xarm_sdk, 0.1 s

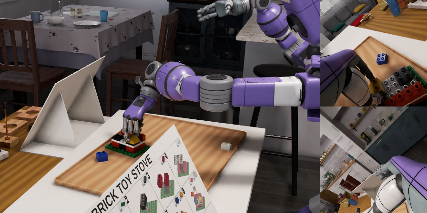R 495 -249 417, 28 94 -20, 94 -31 -12, 96, tips 15 -12 123, 21 106 124, 4 106 125, -13 107 122. L 659 196 62, 2 1 -100, -35 -94 -2, 13, tips 15 -28 124, 15 -68 125, 6 -45 63, -10 -43 56. Base. Camera 190 1570 680, 25 -91 -33, -96 -28 3
right.set_servo_cartesian([494.7, -248.5, 417.4, -149.7, -76.3, 42.1])
right.set_gripper_position(850)
right.move_thumb(14.9, -12.0, 123.1)
right.move_index(21.1, 105.6, 124.2)
right.move_middle(3.9, 106.3, 125.3)
right.move_ring(-12.5, 106.7, 121.6)
left.set_servo_cartesian([659.3, 196.3, 62.0, -178.8, -1.0, -20.3])
left.set_gripper_position(118)
left.move_thumb(15.1, -28.2, 123.7)
left.move_index(15.2, -68.1, 124.9)
left.move_middle(6.1, -44.9, 62.8)
left.move_ring(-10.3, -43.0, 55.6)
base.move(0.0, 0.0, 0.0)

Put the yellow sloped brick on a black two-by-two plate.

right.set_servo_cartesian([496.2, -248.0, 417.0, -149.6, -76.2, 42.0])
left.set_servo_cartesian([658.7, 196.5, 54.1, -179.1, -0.4, -20.4])
left.set_gripper_position(2)
left.move_thumb(17.3, -52.1, 115.9)
left.move_index(18.8, -43.6, 116.9)
left.move_middle(6.1, -45.0, 62.7)
left.move_ring(-10.3, -42.1, 56.3)
base.move(0.0, 0.1, 0.0)
